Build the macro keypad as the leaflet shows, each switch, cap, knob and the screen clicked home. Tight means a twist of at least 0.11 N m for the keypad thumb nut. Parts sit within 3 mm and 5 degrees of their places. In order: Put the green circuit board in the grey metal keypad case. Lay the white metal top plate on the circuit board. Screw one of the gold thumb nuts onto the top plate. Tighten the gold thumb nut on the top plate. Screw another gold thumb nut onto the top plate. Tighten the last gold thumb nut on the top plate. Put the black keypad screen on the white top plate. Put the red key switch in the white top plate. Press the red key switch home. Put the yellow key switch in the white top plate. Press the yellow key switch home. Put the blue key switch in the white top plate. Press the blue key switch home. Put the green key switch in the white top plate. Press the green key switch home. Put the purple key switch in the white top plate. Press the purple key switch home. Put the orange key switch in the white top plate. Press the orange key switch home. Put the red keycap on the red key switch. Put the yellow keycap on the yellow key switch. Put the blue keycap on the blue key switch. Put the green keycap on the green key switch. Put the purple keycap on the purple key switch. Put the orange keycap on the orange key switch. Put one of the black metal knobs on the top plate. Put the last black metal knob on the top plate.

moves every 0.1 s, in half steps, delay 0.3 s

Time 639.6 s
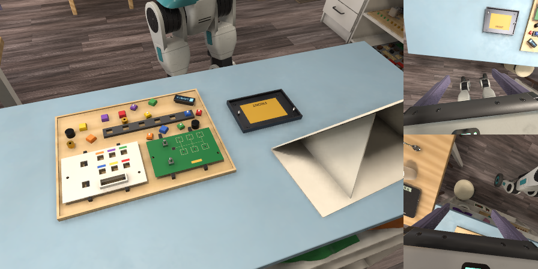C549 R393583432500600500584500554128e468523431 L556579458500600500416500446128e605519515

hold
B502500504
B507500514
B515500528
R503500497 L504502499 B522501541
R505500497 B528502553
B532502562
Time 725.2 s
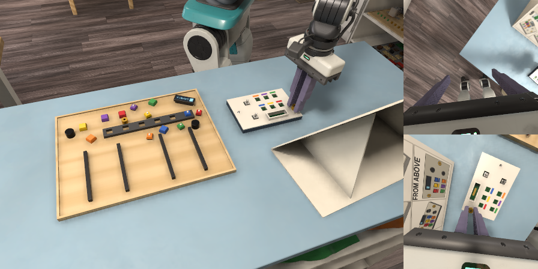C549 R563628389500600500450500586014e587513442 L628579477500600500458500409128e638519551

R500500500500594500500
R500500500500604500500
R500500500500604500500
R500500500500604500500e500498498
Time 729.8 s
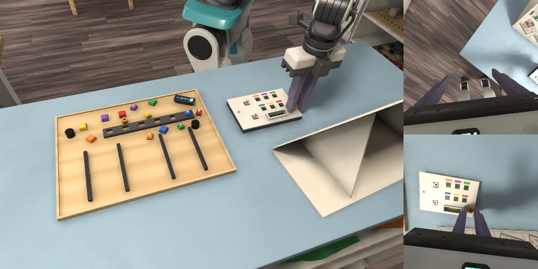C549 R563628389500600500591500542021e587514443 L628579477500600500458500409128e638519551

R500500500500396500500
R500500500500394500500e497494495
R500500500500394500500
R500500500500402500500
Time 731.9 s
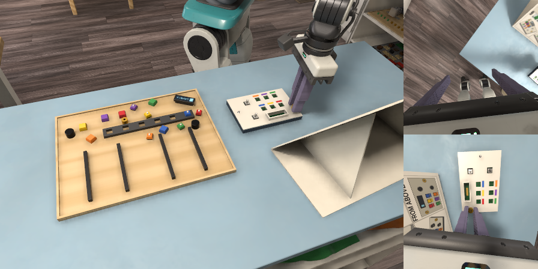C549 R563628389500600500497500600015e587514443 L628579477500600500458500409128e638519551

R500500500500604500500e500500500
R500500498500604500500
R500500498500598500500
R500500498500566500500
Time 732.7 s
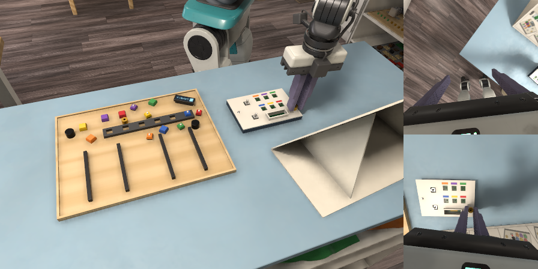C549 R563628389500600500599500516015e587515443 L628579477500600500458500409128e638519551

R498500500500510502500
R498500500500520502500
R500500500500518500500
R500500500500512500500
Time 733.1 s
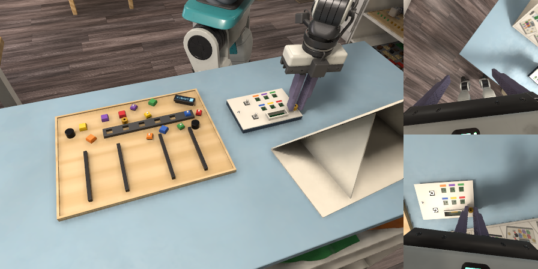C549 R563628389500600500599500510015e587515443 L628579477500600500458500409128e638519551

R498500500500508500500
hold
hold
R500500500500510500500
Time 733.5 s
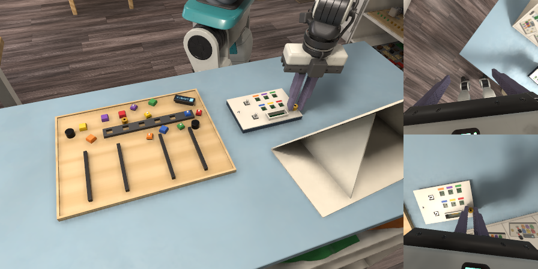C549 R563628389500600500600500499015e588515443 L628579477500600500458500409128e638519551

R500500500500518500500
R500500500500518500500
R500500500500514500500
hold
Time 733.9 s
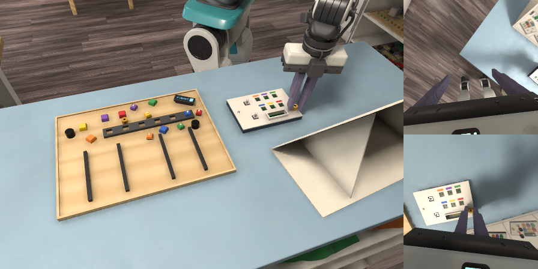C549 R563628389500600500600500494015e588515443 L628579477500600500458500409128e638519551

hold
R498500500500510500500e497494497
R498500500500518500500
R500500500500518500500
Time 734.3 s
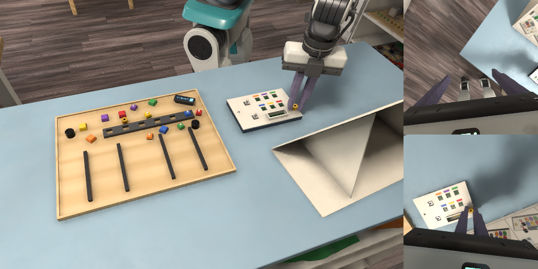C549 R563628389500600500599500484015e588515443 L628579477500600500458500409128e638519551

R500500500500512500500
R500500500500506500500
hold
hold
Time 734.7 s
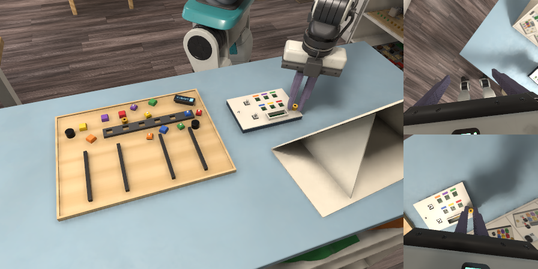C549 R563628389500600500597500475014e587515443 L628579477500600500458500409128e638519551

R500500500500502502510
R500500500500502502507
R500500500500500500500
hold
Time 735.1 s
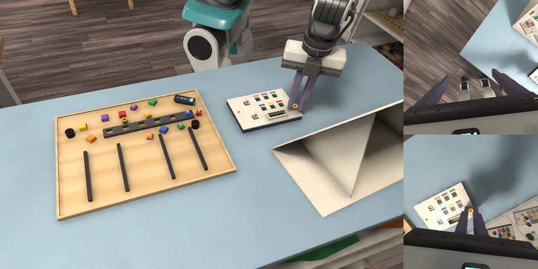C549 R563628389500600500596500472014e587515443 L628579477500600500458500409128e638519551

hold
R500500500
R500500500500476500500
R500500500500434500500
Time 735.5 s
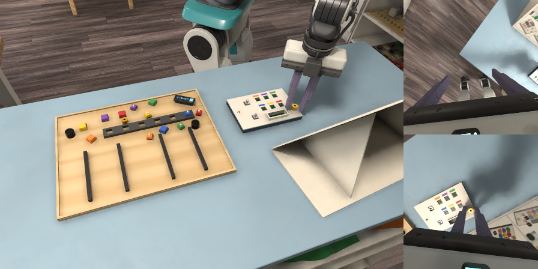C549 R563628389500600500596500472021e587515443 L628579477500600500458500409128e638519551

R500500500500404500500
R500500500500396500500e500498498
R500500500500396500500
R500500500500394500500
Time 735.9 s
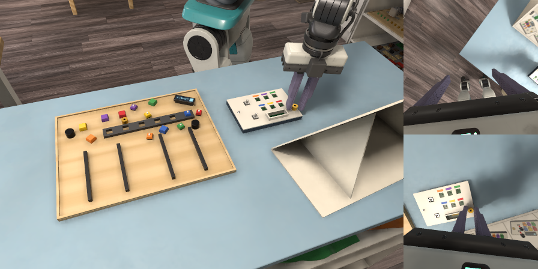C549 R563628389500600500600500504021e587515443 L628579477500600500458500409128e638519551

R500502500500394500500e497494497
R500500500500396500500
R500500498500396500500
R500500500500394500500
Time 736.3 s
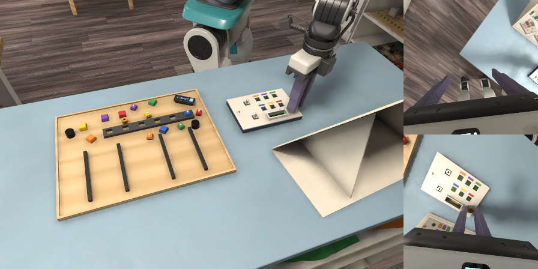C549 R563628389500600500566500575021e587515443 L628580477500600500458500409128e638519551

R500500500500394500500
R500500500500394500500e497492497
R500500500500420500500
R498500500500462500500
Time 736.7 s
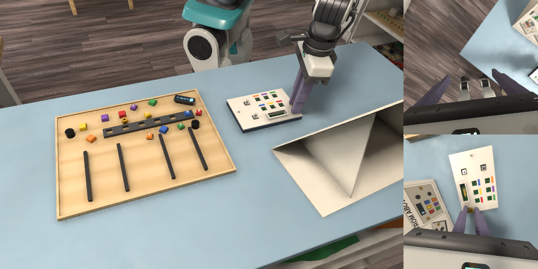C549 R563629389500600500493500600021e587514443 L628579477500600500458500409128e638519551

hold
hold
R500500500500500500479
hold
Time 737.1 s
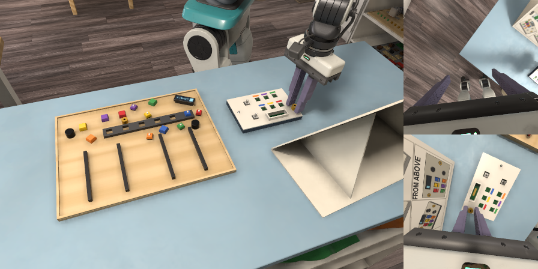C549 R563629389500600500448500585021e587513442 L628579477500600500458500409128e638519551

hold
hold
hold
hold
R500500500500524500500
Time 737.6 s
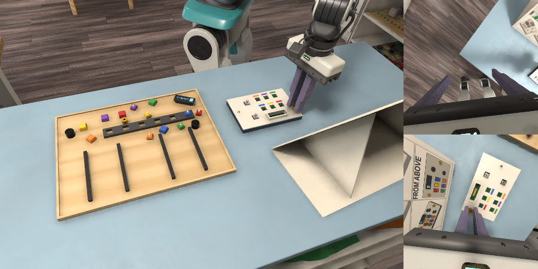C549 R563628389500600500448500585014e587513442 L628579477500600500458500409128e638519551

R500500500500566500500
R500500500500594500500
R500500500500604500500
R500500500500604500500e500500498
R500500500500604500500
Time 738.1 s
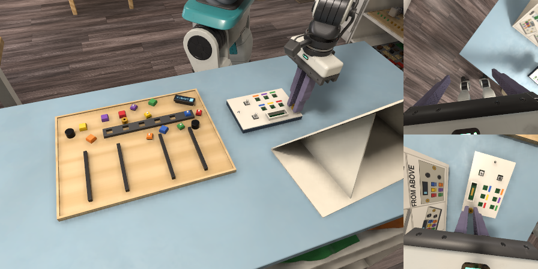C549 R563628389500600500468500595015e587513442 L628579477500600500458500409128e638519551

R502500500500602500500
R502500498500604500500
R500500498500604500500
R498500500500604500500e500498500
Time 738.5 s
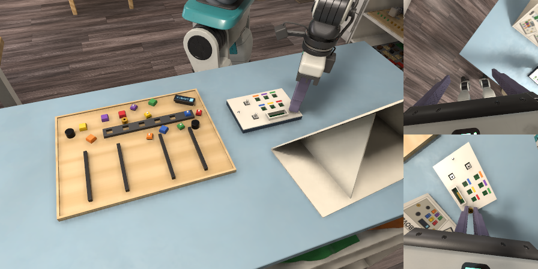C549 R563628389500600500544500590015e587514443 L628579477500600500458500409128e638519551

R498500500500584500500
R500500500500548500500
R500500498500520500500
hold
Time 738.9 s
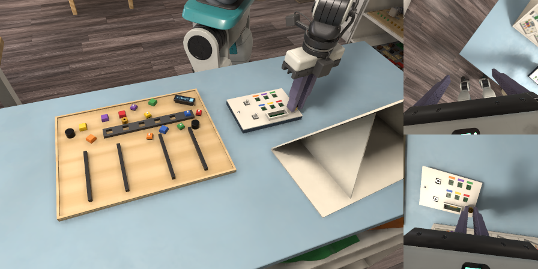C549 R563628389500600500594500533015e587515443 L628579477500600500458500409128e638519551

hold
R500500500498510500500
R500500500498520500500
R500500500500520500500
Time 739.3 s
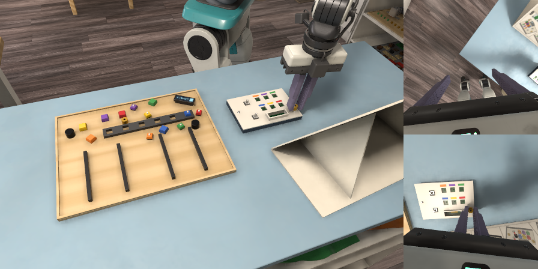C549 R563628389500600500599500512015e587515443 L628579477500600500458500409128e638519551

R498500500502512500500
R498500500500506500500
hold
hold
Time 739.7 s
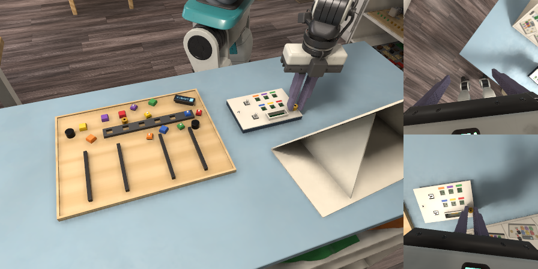C549 R563628389500600499600500501015e587515444 L628579477500600500458500409128e638519551

R500500500500510502500
R500500500500520502500
R500500500500518500500
R500500500500512500500
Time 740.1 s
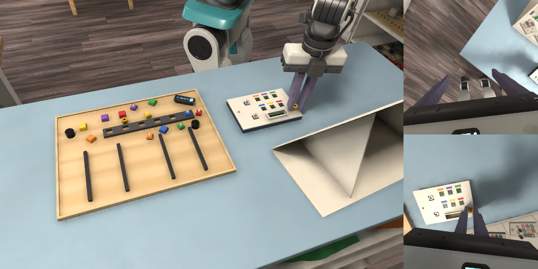C549 R563628389500600499600499498015e587515443 L628579477500600500458500409128e638519551

hold
R500500500500502500500
hold
hold
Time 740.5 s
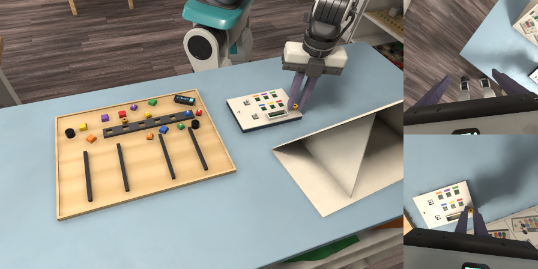C549 R563628389500600500599500486015e588515444 L628579477500600500458500409128e638519551

R500500500500510500500
R500500500500518500500
R500500500500518500500
R500500500500512500500
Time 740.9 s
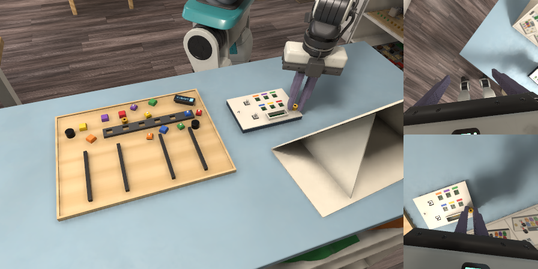C549 R563628389500600500599500484015e588515444 L628579477500600500458500409128e638519551

R500500500500506500500
hold
hold
R500500500500500500510
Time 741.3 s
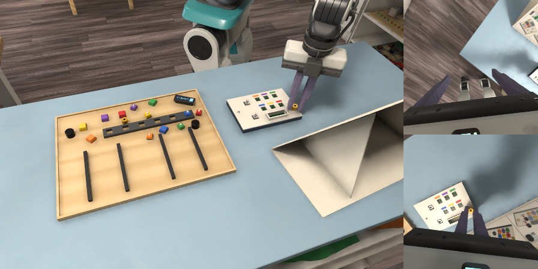C549 R563628389500600500596500473014e588515444 L628579477500600500458500409128e638519551

R500500500500500500507
hold
hold
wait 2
R500500500500476500500
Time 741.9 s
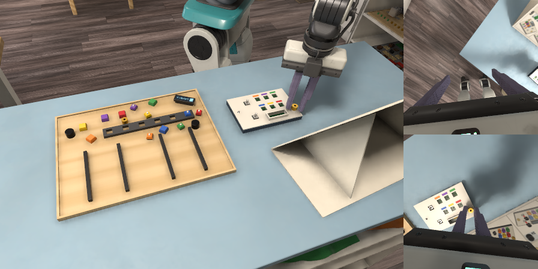C549 R563628389500600500596500473021e588515444 L628579477500600500458500409128e638519551

R500500500500434500500e497494495
R500500500500406500500
R500500500500396500500
R500500500500394500500
R500500500500394500500
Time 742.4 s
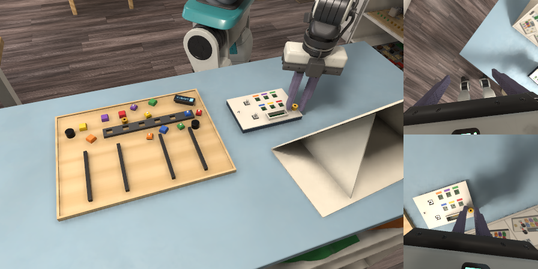C549 R563628389500600500600500496021e587515443 L628579477500600500458500409128e638519551

R500500500500396500500e497492495
R500500500500396500500
R500500500500394500500
R500500500500394500500
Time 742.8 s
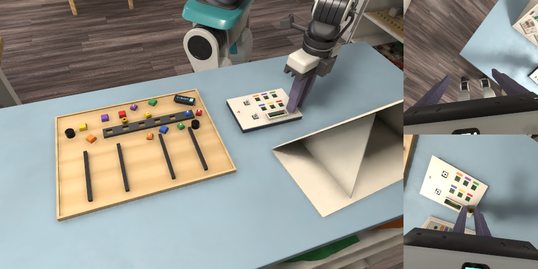C549 R563629389500600500573500568021e587515443 L628579477500600500458500409128e638519551

R500500500500396500500
R500500500500396500500e497494495
R500500500500418500500
R500500500500460500500
